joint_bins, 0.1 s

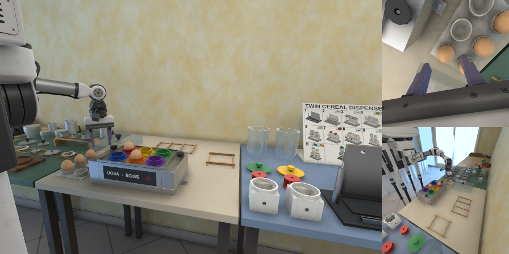R joints -74 98 97 114 86 81 95, 670 133 95, 0 0 -100, -71 70 0, 57. Torso joints 648. Base. Camera -29 -446 370, 94 23 -23, 24 -97 1

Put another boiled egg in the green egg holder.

128 128 128 128 128 128 129 131 128 128 128 128
